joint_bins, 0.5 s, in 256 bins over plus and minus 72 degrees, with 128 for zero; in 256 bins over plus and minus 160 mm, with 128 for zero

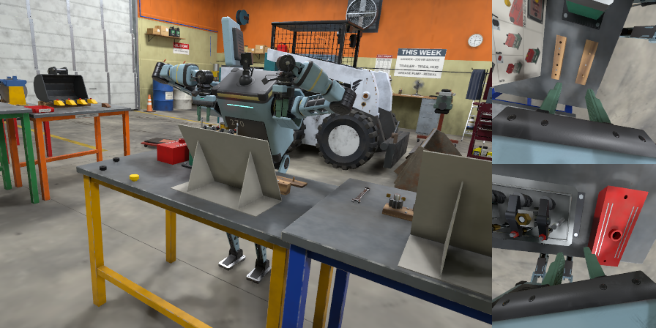R joints 147 35 -91 129 116 -87 73, 338 -110 1014, 0 0 -100, 35 -94 0, 37. L joints 149 71 -84 116 115 -115 -38, 381 360 1098, 0 1 -100, -100 0 0, 46. Torso joints 363. Base. Camera 1659 1010 1269, -81 -52 -27, -55 83 6

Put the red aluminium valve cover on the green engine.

108 161 126 145 106 125 32 86 128 128 128 128 128 128 128 106 128 128 128 128
